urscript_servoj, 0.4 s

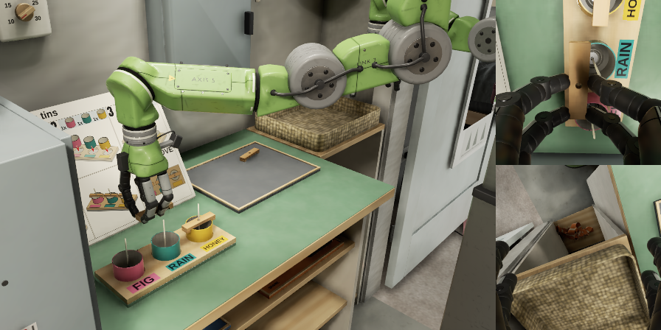R joints -8 -40 93 56 126 140 55, 426 -151 209, 0 0 -100, 20 98 0, 126, tips 18 -74 147, 18 74 147, -18 74 147, -18 -74 147. L joints 58 -5 67 32 39 -116 -9, 328 582 117, 0 -1 -100, -99 -17 0, 14, tips 18 15 146, 18 -15 146, -18 -15 146, -18 15 146. Torso joints 810. Base. Camera -443 909 624, 72 -53 -45, -59 -81 1
servoj([-0.1339, -0.6992, 1.6178, 0.9821, 2.2037, 2.4372, 0.9669]) # right
rq_move(0) # right
set_thumb([0.018, -0.074, 0.147]) # right
set_index([0.018, 0.074, 0.147]) # right
set_middle([-0.018, 0.074, 0.147]) # right
set_ring([-0.018, -0.074, 0.147]) # right
servoj([1.0045, -0.0827, 1.1711, 0.5507, 0.6806, -2.0193, -0.1595]) # left
rq_move(226) # left
set_thumb([0.018, 0.015, 0.146]) # left
set_index([0.018, -0.015, 0.146]) # left
set_middle([-0.018, -0.015, 0.146]) # left
set_ring([-0.018, 0.015, 0.146]) # left
set_torso([0.810])
set_base([0.000, 0.000, 0.0000])

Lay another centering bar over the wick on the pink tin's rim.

servoj([-0.1341, -0.6988, 1.6183, 0.9808, 2.2024, 2.4375, 0.9665]) # right
servoj([1.1382, 0.1843, 0.9731, 0.4444, 0.6402, -1.9558, -0.3271]) # left
rq_move(254) # left
set_thumb([0.018, 0.011, 0.145]) # left
set_index([0.018, -0.009, 0.145]) # left
set_middle([-0.018, -0.009, 0.144]) # left
set_ring([-0.018, 0.009, 0.144]) # left
